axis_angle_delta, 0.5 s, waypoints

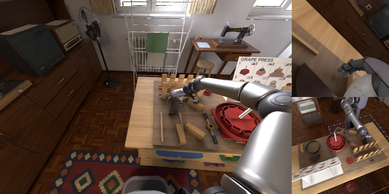R 543 -188 72, 0 0 -100, 34 94 0, 68, tips 12 -1 104, 20 80 105, 5 80 105, -8 34 56. Base. Head -1 48. Camera 131 -4 583, 67 -1 -74, -1 -100 0

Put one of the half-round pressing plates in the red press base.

position: -0.1 -0.3 -1.1; rotation: 0.02 -0.13 0.99 2.6; gripper: 6.8; thumb: 0.0 0.0 0.0; index: 0.0 0.0 0.0; middle: 0.0 -0.1 0.0; ring: 0.0 0.0 0.0
base: 0.0 0.0 0.0
